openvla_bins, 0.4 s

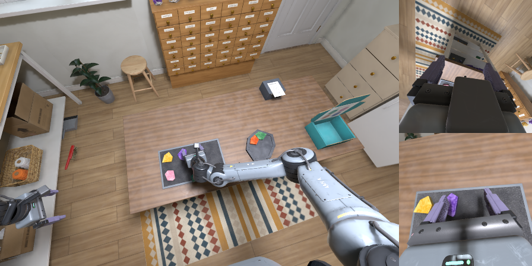R -40 91 851, -23 -35 91, 95 -29 13, 83. L -552 278 602, 3 31 95, -52 -81 28, 94. Head -13 66. Camera 1758, 0 -41 -91

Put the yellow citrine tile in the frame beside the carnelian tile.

55 144 122 124 112 85 225 128 128 128 128 128 128 255 128 128
